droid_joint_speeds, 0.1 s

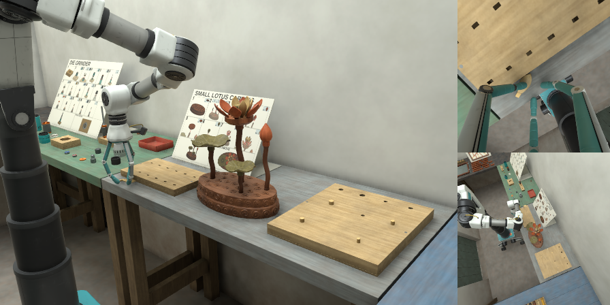R joints 65 16 -108 95 -118 71 59, 326 48 18, -1 -1 -100, -87 -49 2, 34, tips 0 -24 199, 21 12 200, -20 12 199. Torso joints 488. Base. Camera -303 -1208 543, 63 71 -31, 74 -68 -4

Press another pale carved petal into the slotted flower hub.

[-0.01, 0.01, -0.01, 0.07, -0.03, 0.02, 0.06, 0.80, 0.000, 0.000, 0.000, 0.000, 0.000, 0.000, 0.000, 0.000, 0.000, 0.000, 0.000, 0.000, 0.00]
